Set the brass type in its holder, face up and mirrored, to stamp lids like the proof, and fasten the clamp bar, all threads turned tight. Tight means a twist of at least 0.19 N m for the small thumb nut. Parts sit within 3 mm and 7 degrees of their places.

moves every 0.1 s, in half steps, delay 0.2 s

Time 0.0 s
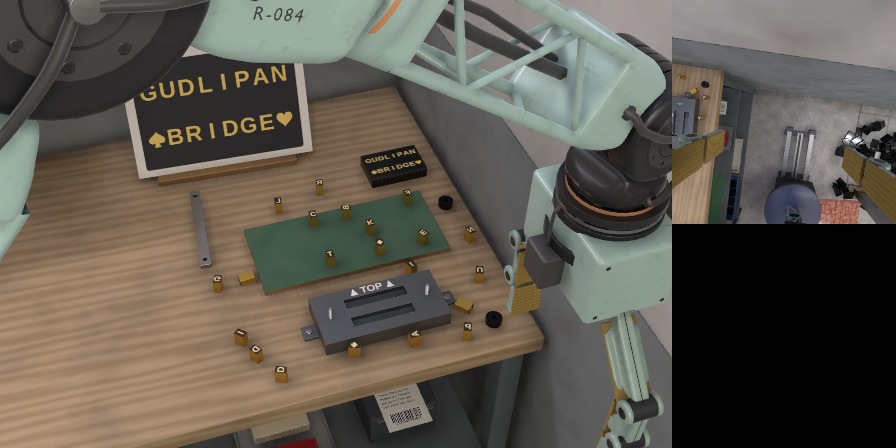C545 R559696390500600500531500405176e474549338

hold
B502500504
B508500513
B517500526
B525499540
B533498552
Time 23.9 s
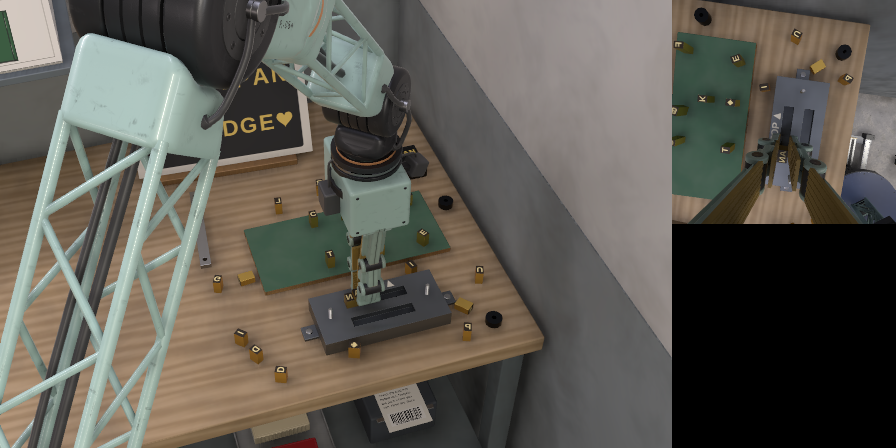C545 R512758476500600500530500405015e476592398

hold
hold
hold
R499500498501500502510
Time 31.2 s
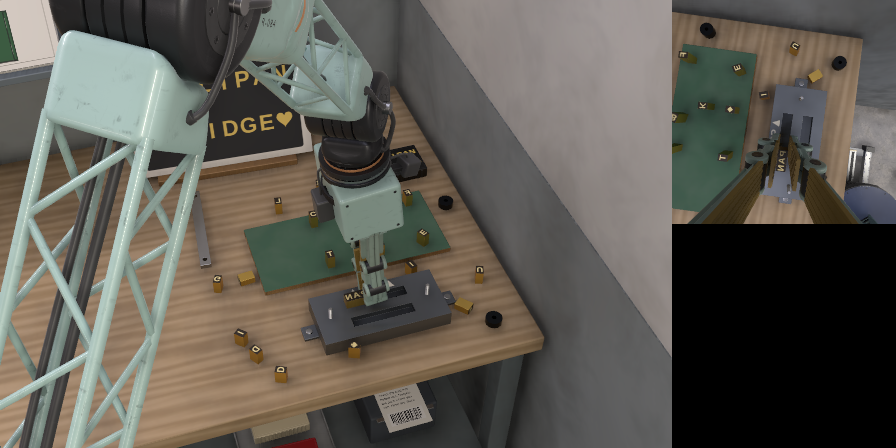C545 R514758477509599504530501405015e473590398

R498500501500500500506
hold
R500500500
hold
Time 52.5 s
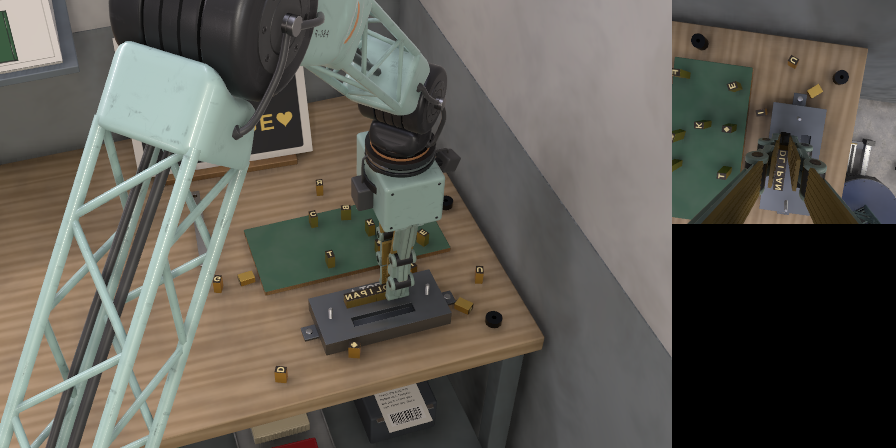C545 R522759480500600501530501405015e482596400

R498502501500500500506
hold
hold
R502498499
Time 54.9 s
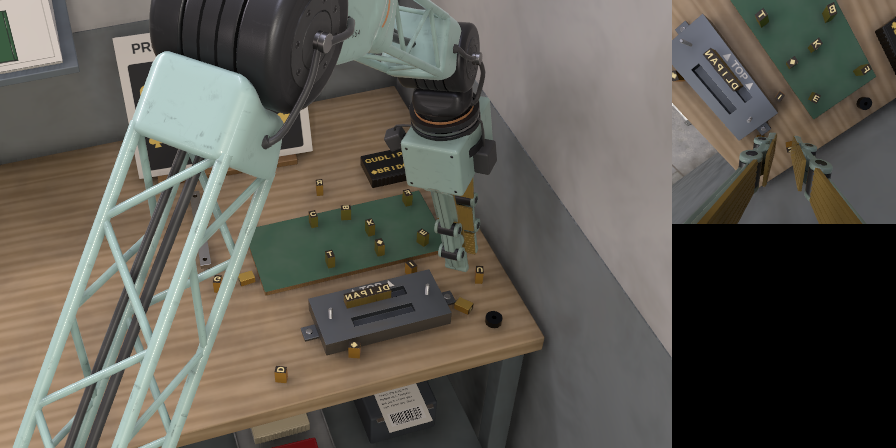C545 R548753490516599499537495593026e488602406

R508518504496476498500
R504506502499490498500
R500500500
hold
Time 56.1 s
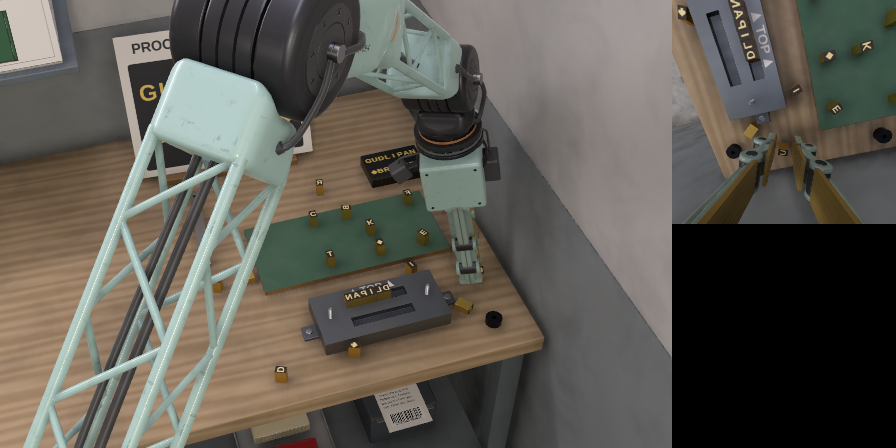C545 R551763491519598498507500600022e490608410

hold
hold
R500498500
R500484500
R500464500
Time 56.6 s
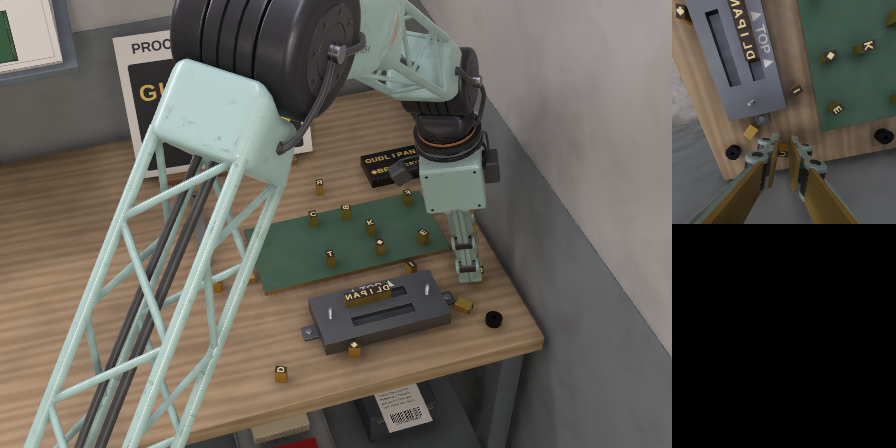C545 R551763491519598499507500600015e490608410

R493434497
R485418493500504500500
R465434485502526503500
R449470479507552507500
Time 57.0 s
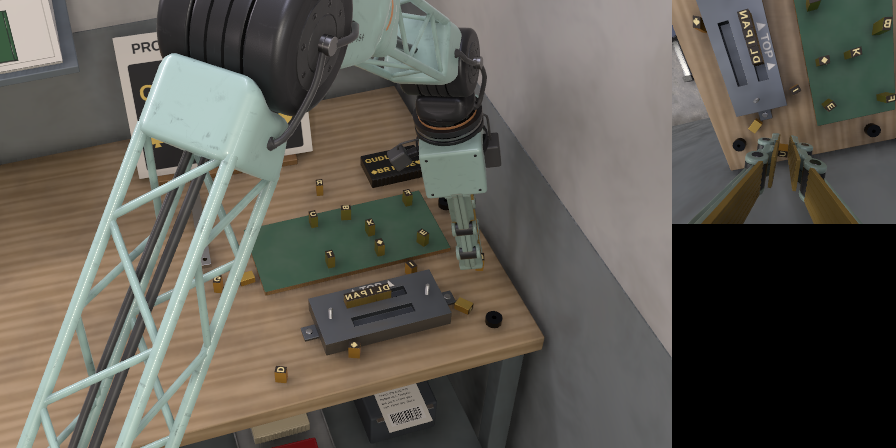C545 R550753491519598499507500600015e488604407

R453496481510574510500
R464498486509586513500
R473502489507592514500
R479502490506592513500
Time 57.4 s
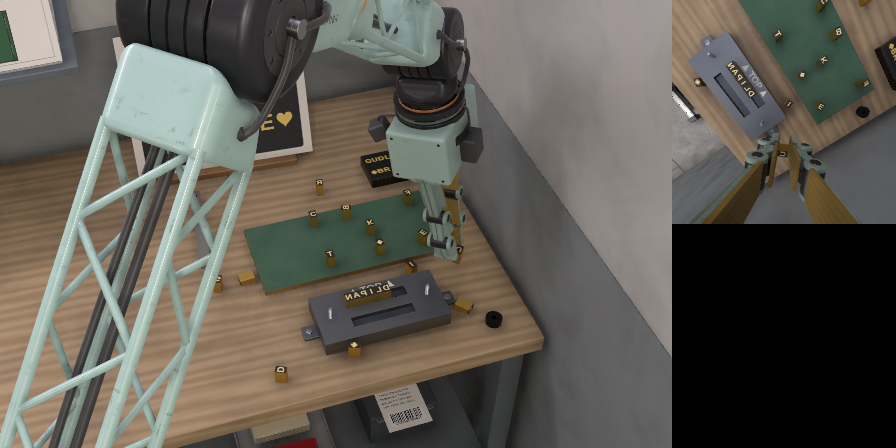C545 R541746487515599499548494588015e483597401

R482502491505592511500
R482500491503592512500
R481500494501592512500
R483500492498590511500
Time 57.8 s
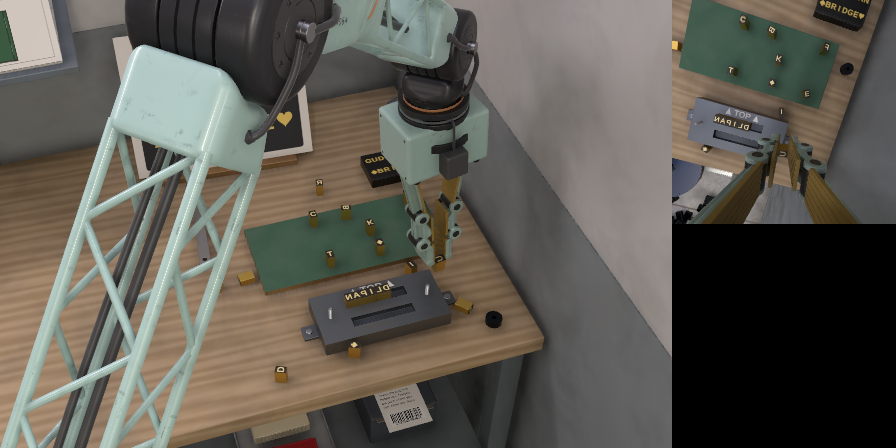C545 R536746485505600497593497536015e485597401

R483502492495588511500
R483502492494588509500
R481504494491588508500
R483506492491588508500
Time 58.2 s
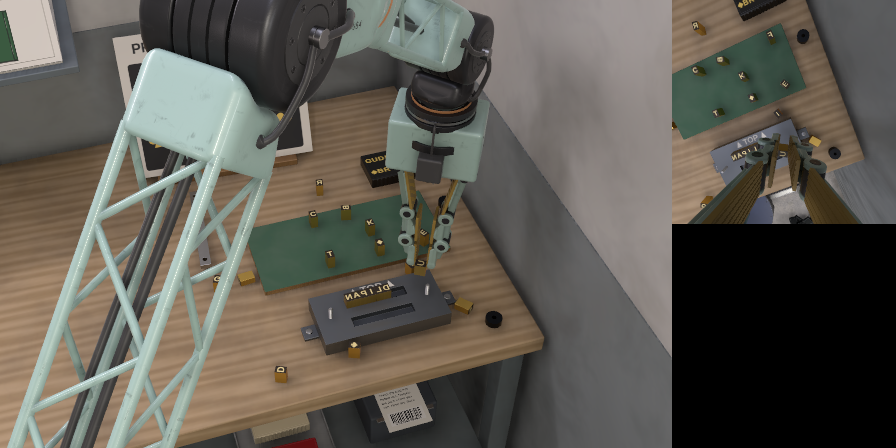C545 R532746483495600496595503469015e487598401

R483510492488586508500
R483514492487584509500
R487520495488568508500
R492522496493544505500
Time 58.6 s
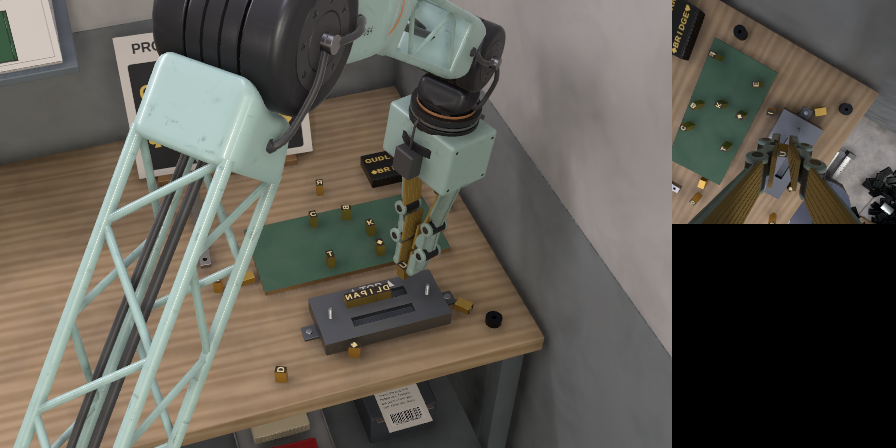C545 R528748482486599495556503417015e489599401

R496516498497520502500
hold
R500500500500500500500
hold
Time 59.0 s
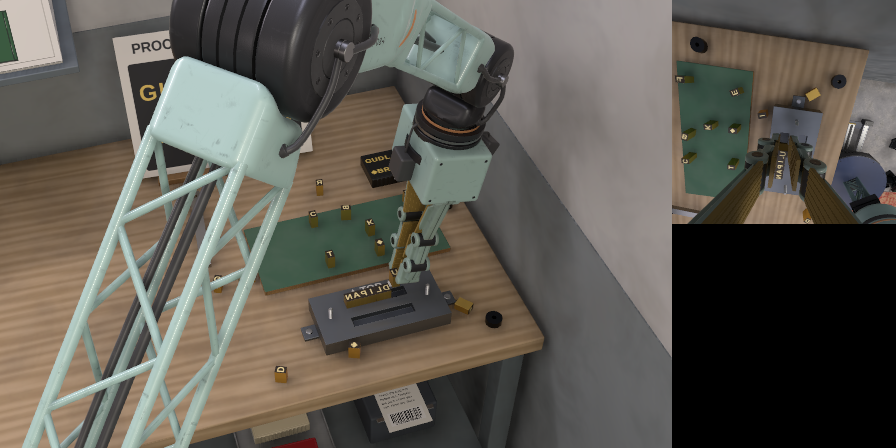C545 R527752481482598494530500405015e492602402

hold
R498502501493500497500
R499506503481500494500
R499516503481500494500
R500524500
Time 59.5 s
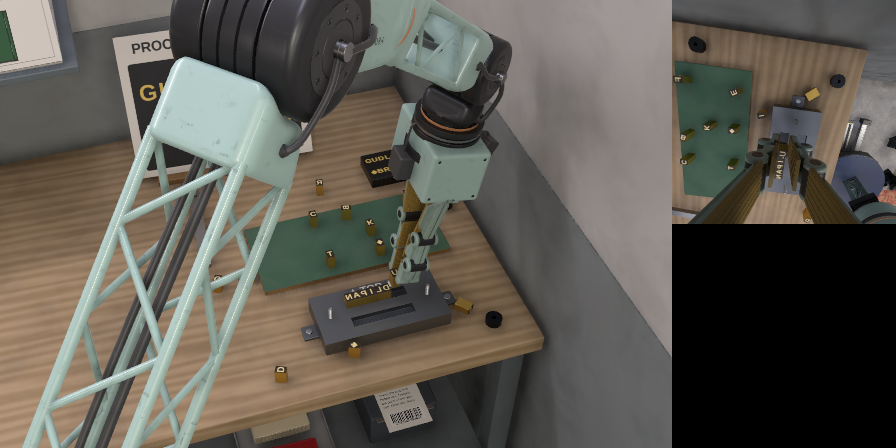C545 R526752481483598491530497405015e492602403

R499522498
R497520499
R497514499
R497510499
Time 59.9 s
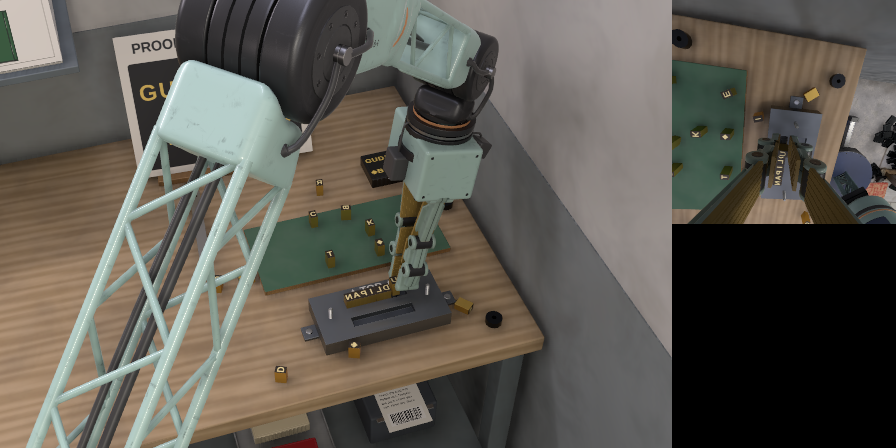C545 R526756481485598485530490405015e491607409

R497512499
R497516499
hold
R497516499
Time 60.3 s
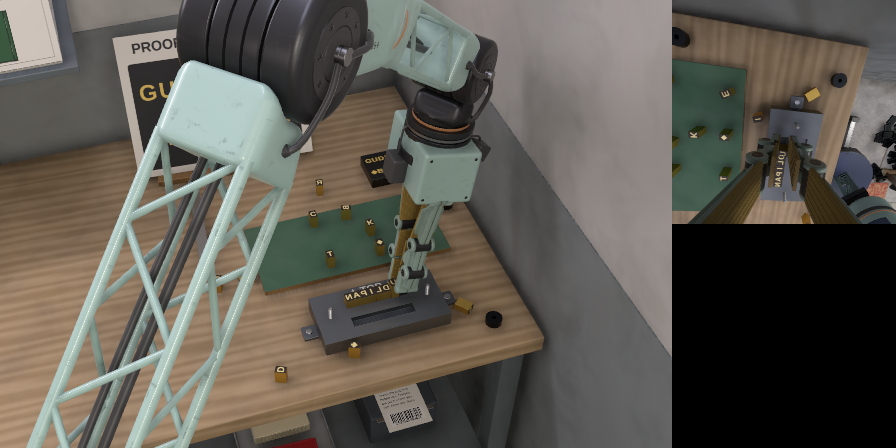C545 R526757481485598485530490405015e492608409

hold
hold
R499508498506500501500
R499498498508500502500
R501488497511500502500
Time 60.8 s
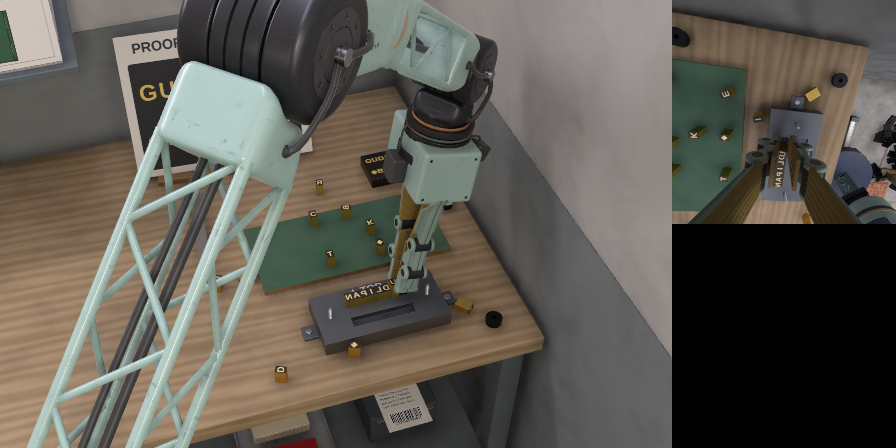C545 R526757481485598484530490405015e492608409

R502476499509500503500
R503472498508500504500
R503476501507500503500
R501490502504500502500
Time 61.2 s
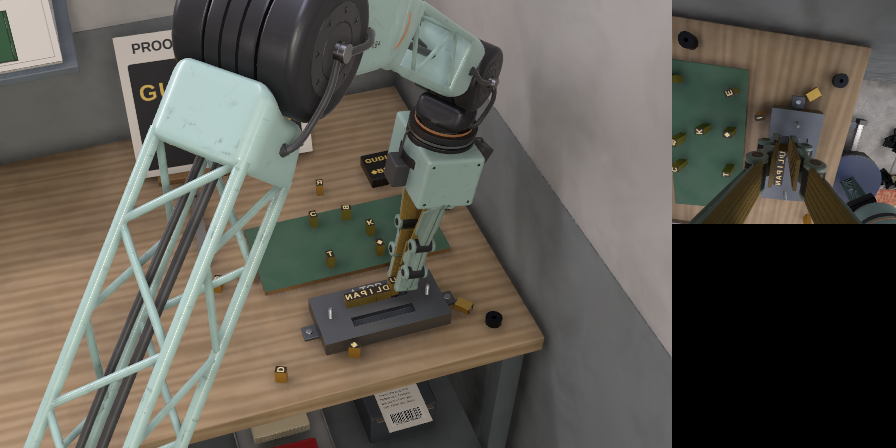C545 R526755481484598491530497405015e491604405

R500496500
hold
hold
hold
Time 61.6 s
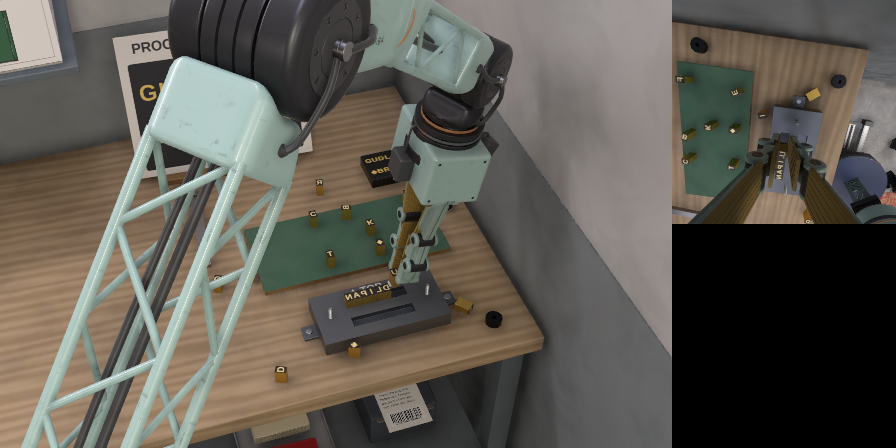C545 R526752481482598495530500405015e492602402

R500504500489500498500
R501508502481500494500
R499518503484500494500
R498524501
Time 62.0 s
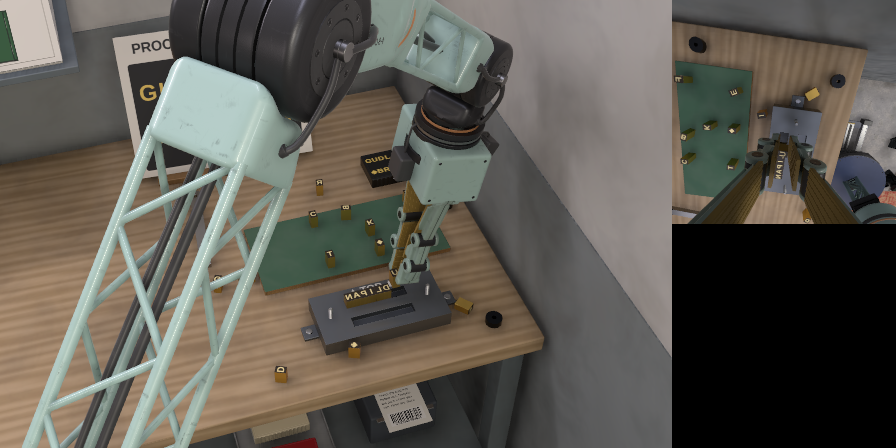C545 R527752481482598492530498405015e492603403

R499522498
R497518499
R497512499
R498510501
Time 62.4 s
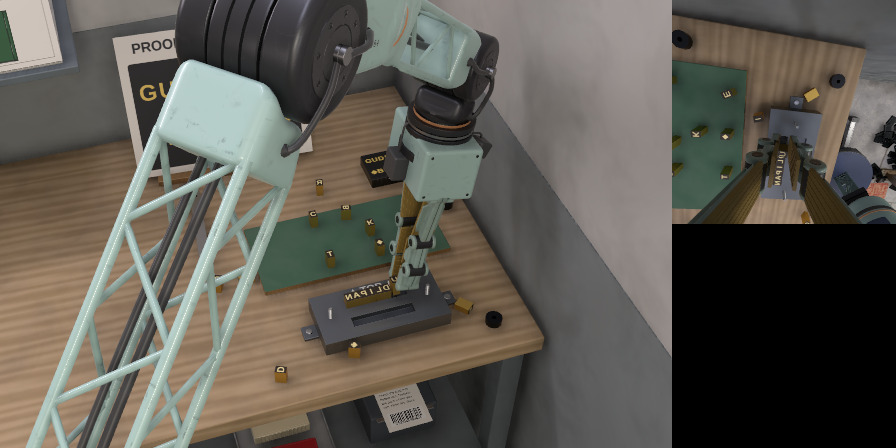C545 R526756481485598485530490405015e491607409

R498512501
R498516501
hold
hold
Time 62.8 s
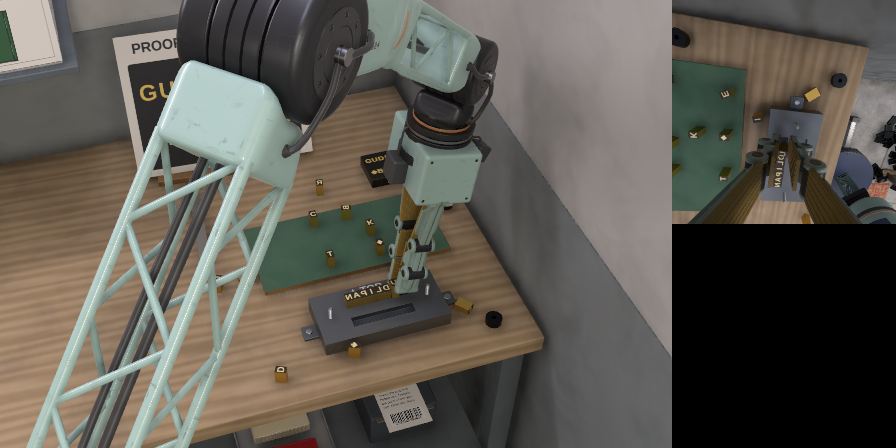C545 R526757481485598485530490405015e492608409

R497508499504500499500
R500498500508500502500
R500486500511500502500
R502476499509500503500
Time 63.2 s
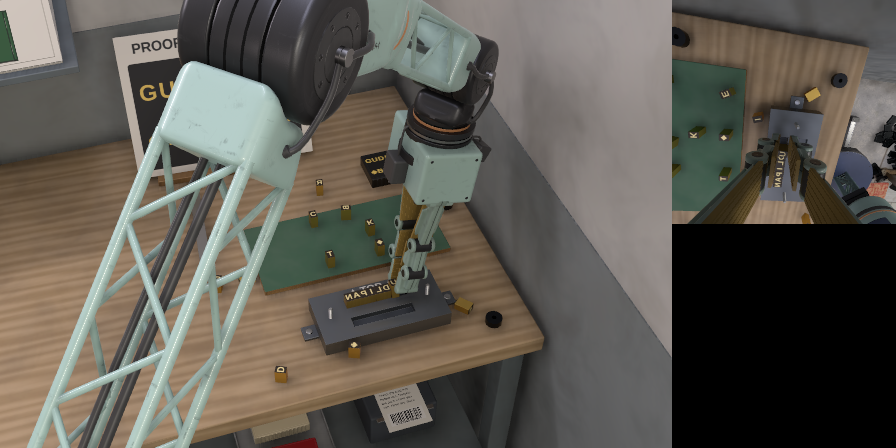C545 R526757481484598485530490405015e492608409

R503472498509500503500
R503478498508502504500
R502488499
hold
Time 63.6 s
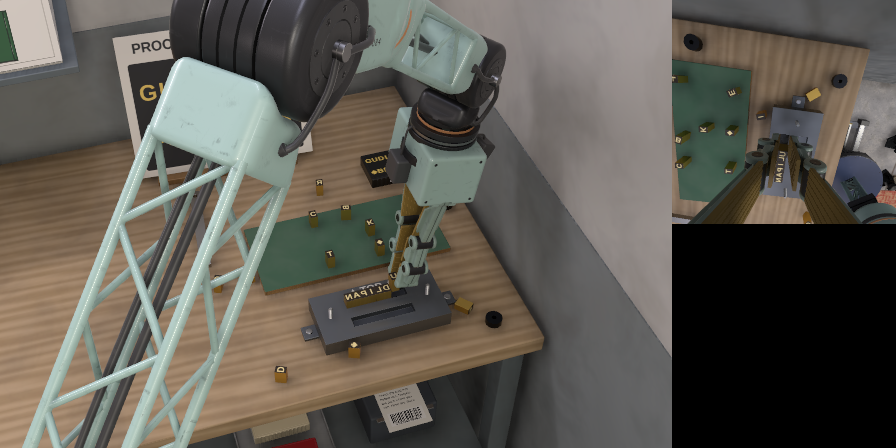C545 R526753481483598493530498405015e491603404

hold
hold
R499504503489498495500
R499510503481498494500
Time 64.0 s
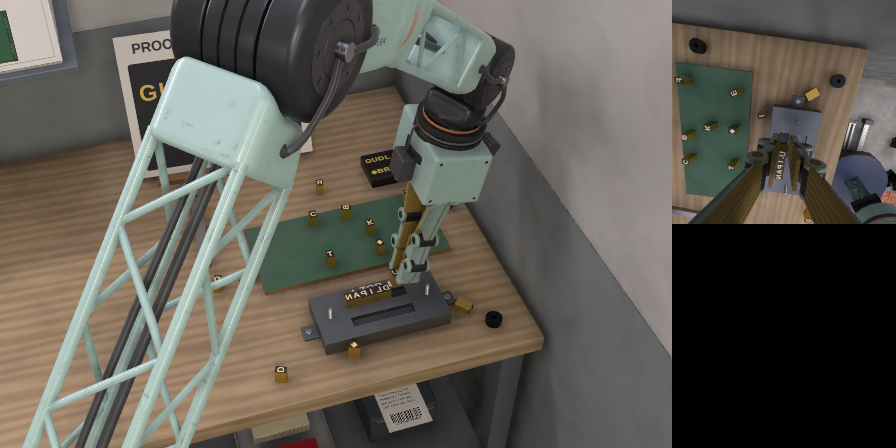C545 R527752481482598494529500404015e492602402

R498520504482500495500
R500524500
R499522498
R499518498
